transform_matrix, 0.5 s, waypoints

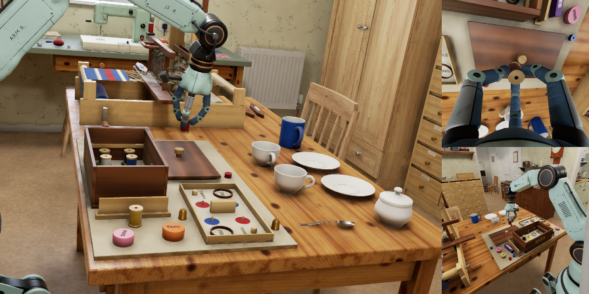R 513 11 149, -8 19 -98, 55 83 12, 23, tips 0 -19 146, 18 10 145, -17 9 146. Base. Camera -51 -1200 524, 47 83 -31, 88 -45 12
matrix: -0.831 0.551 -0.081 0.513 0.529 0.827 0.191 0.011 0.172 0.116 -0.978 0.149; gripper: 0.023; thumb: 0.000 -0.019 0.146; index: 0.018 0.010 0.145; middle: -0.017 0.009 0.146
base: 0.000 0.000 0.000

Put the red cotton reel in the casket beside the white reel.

matrix: -0.859 0.506 -0.077 0.344 0.493 0.858 0.141 -0.030 0.137 0.083 -0.987 0.147; gripper: 0.008; thumb: 0.000 -0.004 0.138; index: 0.000 -0.001 0.135; middle: 0.002 -0.001 0.135
